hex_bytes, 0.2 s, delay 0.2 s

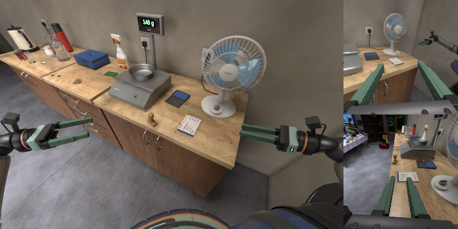R 262 369 282, -81 29 51, 54 4 84, 26. L -289 341 272, 93 7 36, 37 -24 -90, 80. Camera 1412, 0 72 70, 100 0 0

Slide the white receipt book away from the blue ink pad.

7D381FA316EC6CB888B8A800800800800800800000
